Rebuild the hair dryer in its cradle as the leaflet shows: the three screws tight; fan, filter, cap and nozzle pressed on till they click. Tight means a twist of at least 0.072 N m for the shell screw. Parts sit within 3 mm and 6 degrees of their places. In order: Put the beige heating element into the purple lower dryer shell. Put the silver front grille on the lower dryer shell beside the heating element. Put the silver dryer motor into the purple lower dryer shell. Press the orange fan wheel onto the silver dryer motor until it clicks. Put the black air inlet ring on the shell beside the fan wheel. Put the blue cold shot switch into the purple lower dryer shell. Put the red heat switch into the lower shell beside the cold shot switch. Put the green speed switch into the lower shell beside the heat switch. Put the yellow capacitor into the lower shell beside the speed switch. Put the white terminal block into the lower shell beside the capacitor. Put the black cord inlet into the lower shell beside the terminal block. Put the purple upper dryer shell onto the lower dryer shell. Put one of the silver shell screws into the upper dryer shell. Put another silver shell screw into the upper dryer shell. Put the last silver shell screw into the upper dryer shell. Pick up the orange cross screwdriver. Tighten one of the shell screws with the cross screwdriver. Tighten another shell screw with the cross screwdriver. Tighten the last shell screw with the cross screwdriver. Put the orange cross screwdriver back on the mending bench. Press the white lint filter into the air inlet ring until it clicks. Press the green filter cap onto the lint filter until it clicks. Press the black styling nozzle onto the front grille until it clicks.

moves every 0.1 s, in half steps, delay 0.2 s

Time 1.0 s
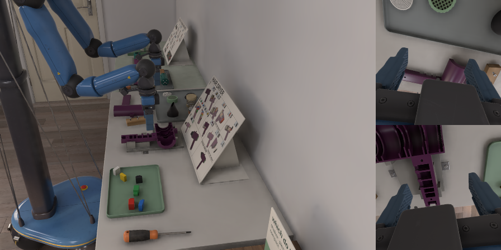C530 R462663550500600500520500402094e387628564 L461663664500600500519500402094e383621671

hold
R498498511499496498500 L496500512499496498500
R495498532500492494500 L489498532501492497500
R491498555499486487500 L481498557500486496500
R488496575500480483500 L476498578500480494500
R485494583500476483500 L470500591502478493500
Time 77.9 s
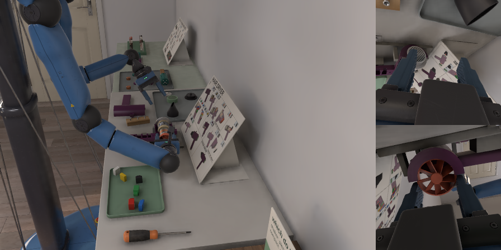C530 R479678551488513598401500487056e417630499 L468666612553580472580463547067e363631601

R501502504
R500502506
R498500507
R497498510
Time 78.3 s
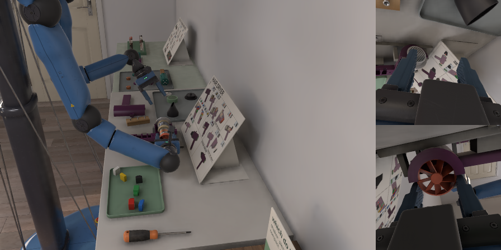C530 R479679551487514598401500487056e417630499 L468666612553580472580463547067e363631601

R498498511
R499500509
R498500507
R498500507
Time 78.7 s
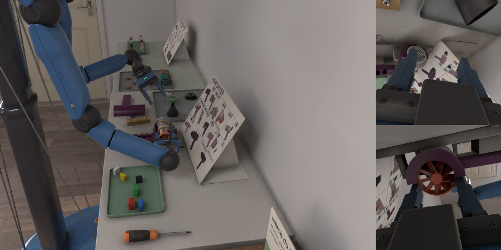C530 R478679553487514598401500487056e417630499 L468666612553580472580463547067e363631601

R498500507
R497500508
R497500508
R495500508500498500500
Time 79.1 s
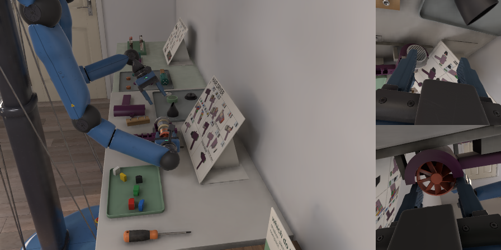C530 R479679554488514598401500488056e416630499 L468666612553580472581463546067e363631601

R495500510
R494500513
R499500503500500500500
R498500501
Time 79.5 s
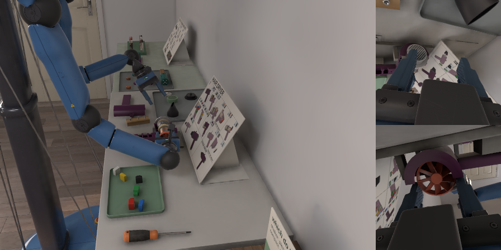C530 R479679555488515598401500488056e416631500 L468666612553580472581463546067e363631601

hold
hold
hold
hold
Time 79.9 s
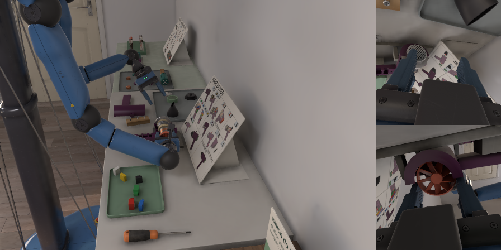C530 R479679555488515598401500488056e416631500 L468666612553580472580463547067e363631601

R497500503
R498500505500494500500
R501500508501490502500
R502500510500490500500
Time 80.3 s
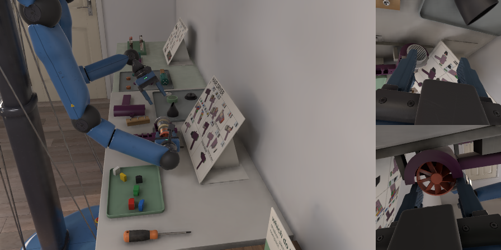C530 R479679555488515598401500488056e417630500 L468666612553580472580463547067e363631601

R502500512
R501500515499496498500
R502500516
R500500517
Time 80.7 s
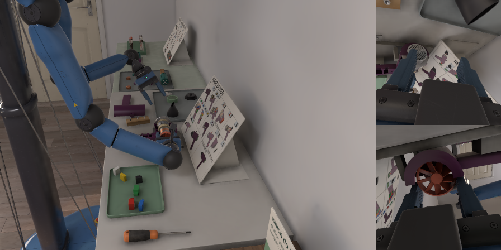C530 R479679555483515598401500483056e420630500 L468666612553580472580463546067e363631601

R501500504500500500500
hold
hold
R502500506
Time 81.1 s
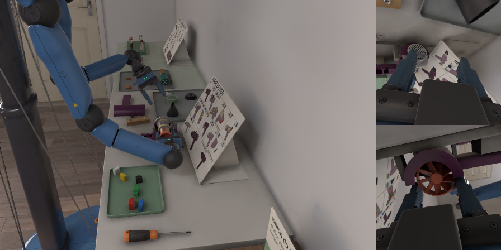C530 R479679555483515597401499483056e420630500 L468666612553580472580463547067e363631601

hold
hold
R503500507501496497500
R506500510499492498500
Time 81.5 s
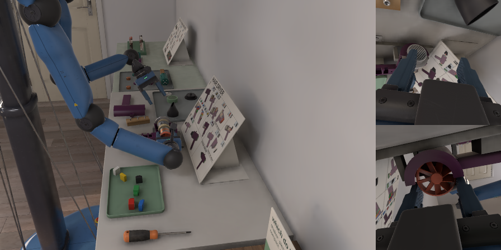C530 R479679555483515597401499483056e420630500 L468666612553580472580463547067e363631601

R507498512497492499500
R506498515
R504500516
R502500510
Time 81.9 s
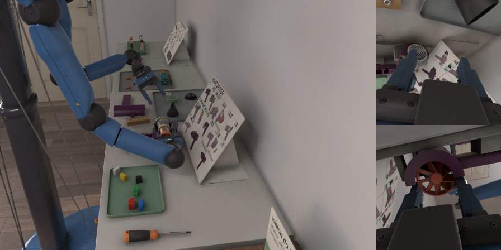C530 R479678556479516596402499479056e423629500 L468666612553580472580463546067e363631601

R502498506499502498500
R503498507
R504498509
R502500512
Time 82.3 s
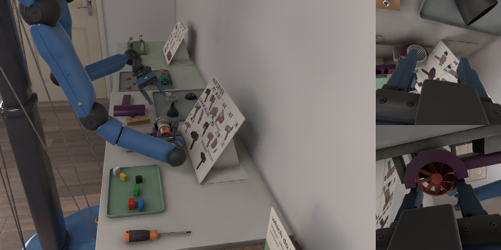C530 R479679557478517596402499478056e423629500 L468666612553580472580463547067e363631601

R501500513
R501500515
R500500517
R500500517
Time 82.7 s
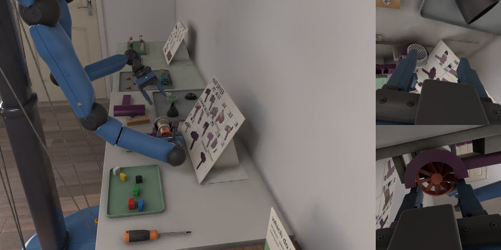C530 R479679557478517596402499478056e422629500 L468666612553580472581463546067e363631601

R501500504500500500500
hold
hold
hold
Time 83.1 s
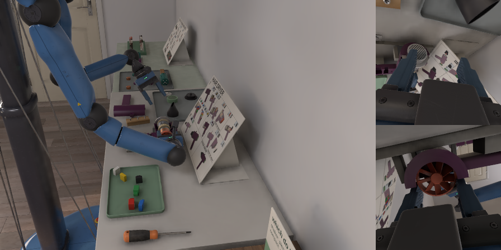C530 R479679557478517596403499478055e423629501 L468666612553580472580463547067e363631601

hold
hold
R501500504502498499500
R501500502500496500500
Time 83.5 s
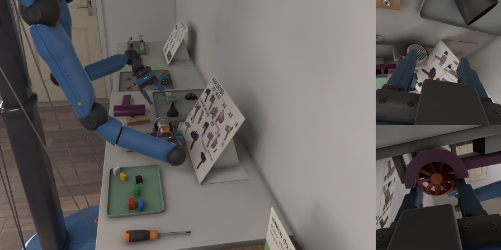C530 R479679557478517596402499478055e423629501 L468666612553580472580463547067e363631601

R501500502500496500500
R502500499
hold
hold
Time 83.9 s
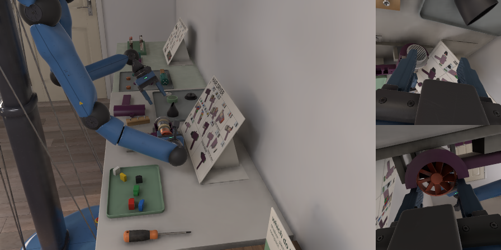C530 R479679557476516596403499476055e425628501 L468666612553580472580463547067e363631601

R500500500499500498515
R500500500499500498514
hold
hold
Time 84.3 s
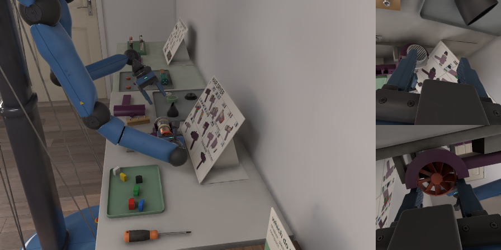C530 R479679557476517596403500476055e424628500 L468666612553580472580463547067e363631601

hold
hold
R501486497 L506502510506502498500
R502466495 L516508530516508496500
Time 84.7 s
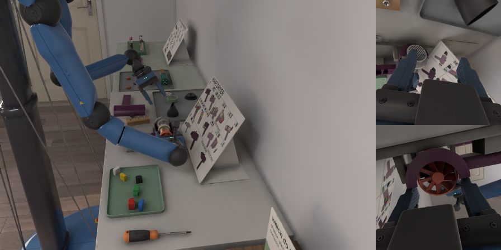C530 R479679557476517596403500476069e424628500 L468666612553580472580463547067e363631601

R500454496 L528514551528516496500
R499452498 L541518572541522495500
R500464500 L546522587548526497500
L548522593551530498500
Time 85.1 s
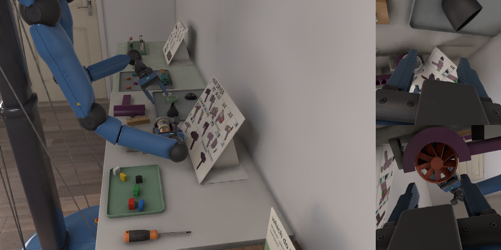C530 R479671556476517596403500476069e419630500 L472669621553582480583455533067e370632603

R500498500501500502500 L550522592551532500500
L551522594553534503500
L550522592552536506500
L548522593550536509500
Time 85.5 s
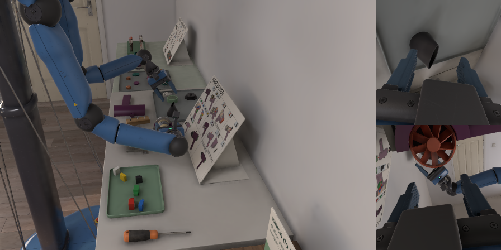C530 R479668556476517596403499476069e419630500 L483674641551586500586449494067e383633609

R500498500 L549522595552536512500
L548522593553538514500
L547520589550538517500
L545518583546536519500
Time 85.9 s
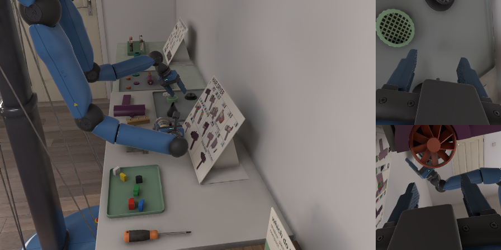C530 R479668556476517596403499476069e419630500 L494679661547586519581466453067e397630616

L538514571538532515500
L526510550528524511500
L516504530518514508500
hold
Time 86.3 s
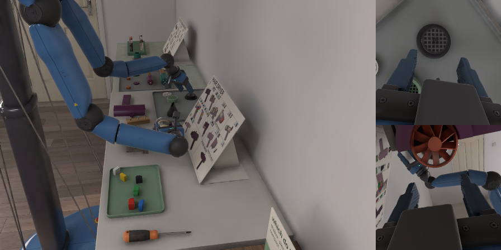C530 R480668556476517596403499476069e419630500 L503683678543584533568494427067e408626622

hold
L497500499
hold
hold
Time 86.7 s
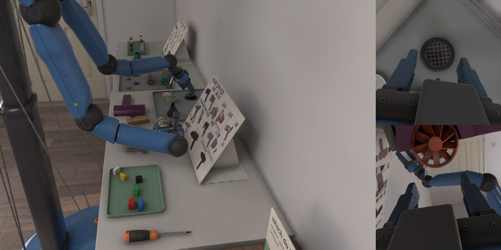C530 R479668556476517596403499476069e419630500 L505683681542583536565500424067e409626623

R500500500
R499500498
hold
hold
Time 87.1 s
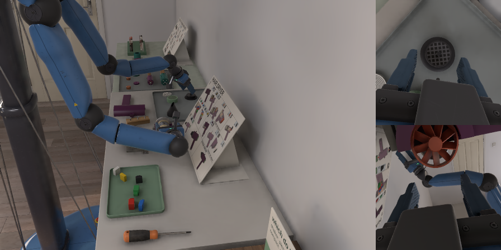C530 R479668556476517596403499476069e419630500 L504683681542583536565500424067e409626623

hold
hold
hold
hold
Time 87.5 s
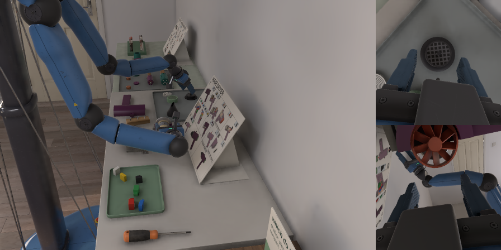C530 R479668556476517596403499476069e419630500 L504683681542583536565500424067e409626623

hold
hold
hold
hold
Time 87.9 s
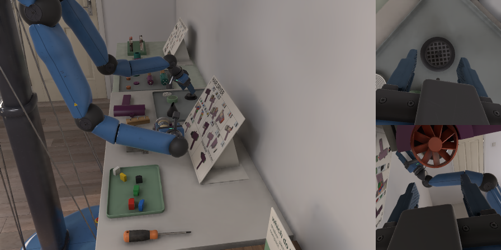C530 R479668556476517596403499476069e419630500 L504683681542583536565500424067e409626623

hold
hold
hold
hold
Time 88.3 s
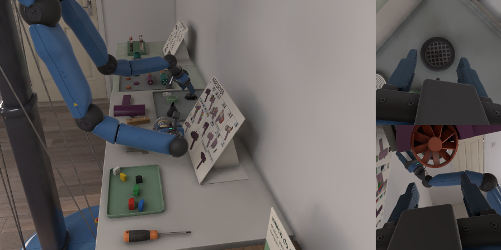C530 R479668556476517596403499476069e419630500 L504683681542583536565500424067e409626623

hold
hold
hold
hold
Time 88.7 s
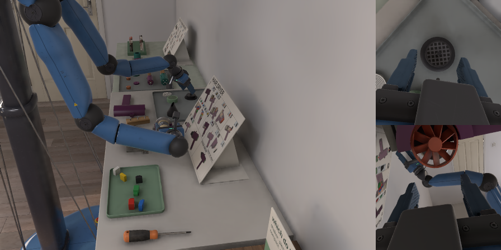C530 R479668556476517596403499476069e419630500 L504683681542583536565500424067e409626623

hold
hold
hold
hold
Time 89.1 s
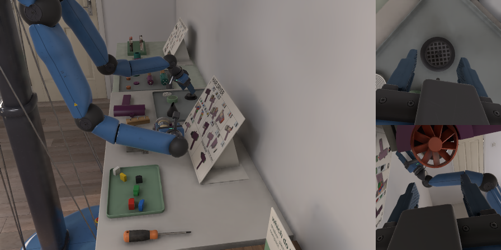C530 R479668556476517596403499476069e419630500 L504683681542583536565500424067e409626623

hold
hold
hold
L508510505
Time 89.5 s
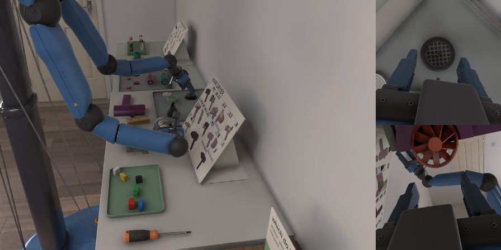C530 R479668556476517596403499476069e419630500 L504683681542583536565500424067e409626623

L516520509
L517526511
L513526512
L510520509
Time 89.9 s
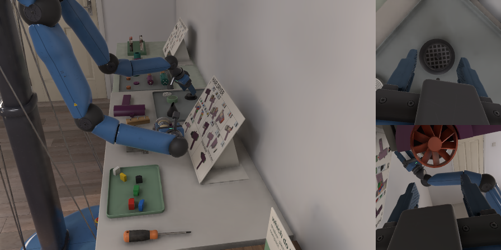C530 R479668556476517596403499476069e419630500 L507686682542583536565500424067e412624625

L507512506
L503504503
hold
hold
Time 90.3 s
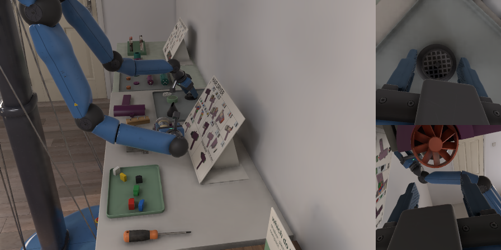C530 R479668556476517596403499476069e419630500 L509690684542583536565500424067e415622626

hold
hold
L499500498
hold
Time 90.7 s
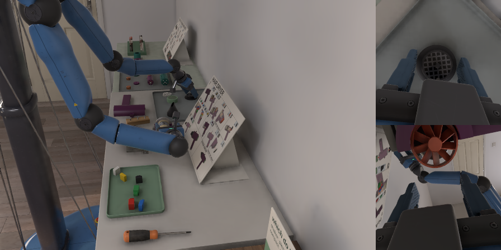C530 R479668556476517596403499476069e419630500 L509690684542583536565500424067e415623626

hold
hold
hold
hold
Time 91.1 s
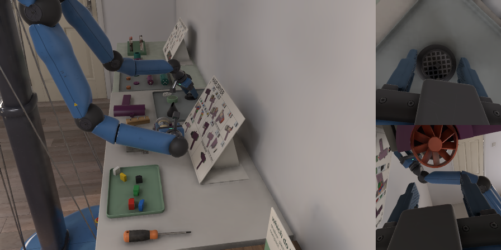C530 R479668556476517596403499476069e419630500 L509690684542583536565500424067e415623626

hold
hold
hold
hold
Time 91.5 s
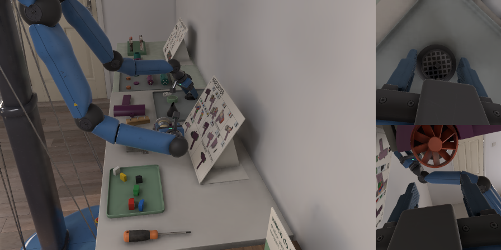C530 R479668556476517596403499476069e419630500 L509690684542583536565500424067e415623626

hold
hold
hold
hold
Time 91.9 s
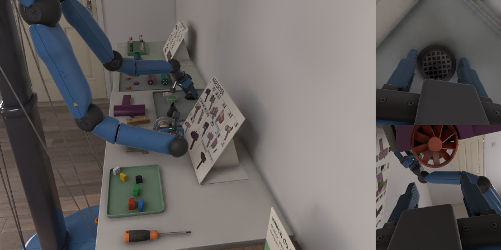C530 R479668556476517596403499476069e419630500 L509690684542583536565500424067e415623626

hold
hold
L500500500500500500460
L500500500500500500460
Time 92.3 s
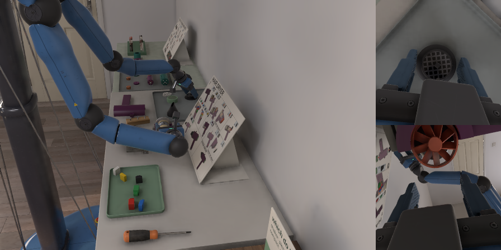C530 R479668556476517596403499476069e419630500 L509690684542583536565500424067e415623626

L500500500500500500460
L499500498500500500460
L499498498500500500460
L500498500500500500490
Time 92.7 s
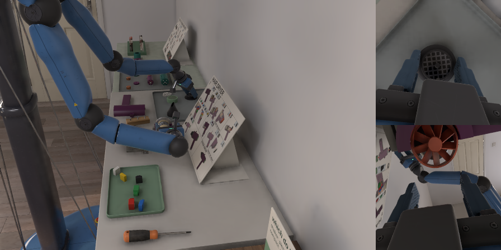C530 R479668556476517596403499476069e419630500 L509690684542583536565500424051e415623626

R499500496 L500496500500500500490
R492500484499506498500 L500478500500500500490
R483500466499514496500 L497458499501500497500
R474500450500520496500 L492436495503500492500
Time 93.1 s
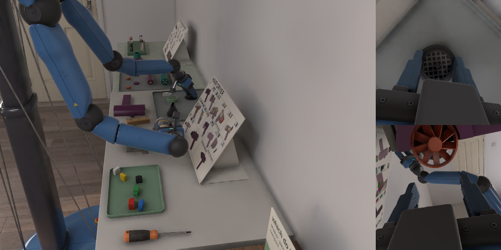C530 R479668555476517596403499476069e417630500 L509690684542583536565500424050e415623626

R471500442500524496500 L484420491506500487500
R474500450501520497500 L476414488510500481500
R483500466501514497500 L473416487513500478500
R494500483 L479434489510500481500
